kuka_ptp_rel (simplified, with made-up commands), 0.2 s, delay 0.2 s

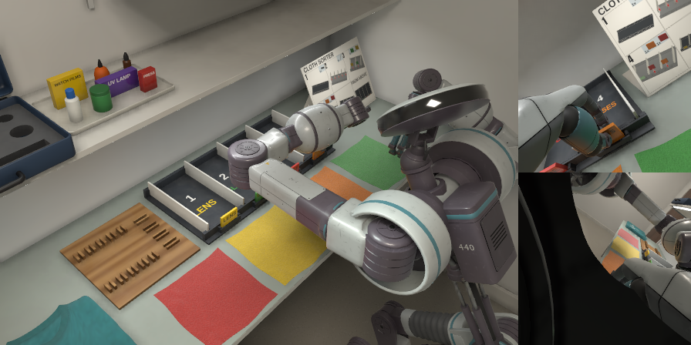R joints 9 64 46 129 116 -102 -58, 387 -430 115, 0 -1 -100, -4 100 -1, 44, tips 22 26 153, 30 90 154, 6 90 154. L joints 120 1 -89 103 46 -100 100, 642 -278 72, 6 -1 -100, -100 -3 -5, 2, tips 22 -47 152, 30 -69 154, 6 -70 154. Torso joints 311. Base. Camera -192 963 1131, 53 -57 -63, -72 -69 2

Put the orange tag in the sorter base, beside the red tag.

R: PTP_REL {A1 0.04, A2 0.02, A3 0.11, A4 0.01, A5 0.09, A6 -0.05, A7 0.06}
R: GRIP(44.0)
L: PTP_REL {A1 0.15, A2 -0.02, A3 -0.68, A4 -0.01, A5 0.03, A6 0.48, A7 0.49}
L: GRIP(0.0)
